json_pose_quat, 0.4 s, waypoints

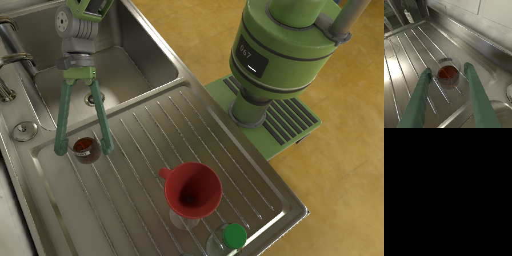R 811 25 939, 37 64 -67, 87 -50 0, 97. Camera 806 417 1602, -37 -38 -85, -82 56 11
{"arm": {"position": [0.811, 0.025, 0.939], "rotation": [0.204, -0.790, -0.458, -0.352], "gripper": 0.097}}

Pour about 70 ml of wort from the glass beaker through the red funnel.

{"arm": {"gripper": 0.058}}
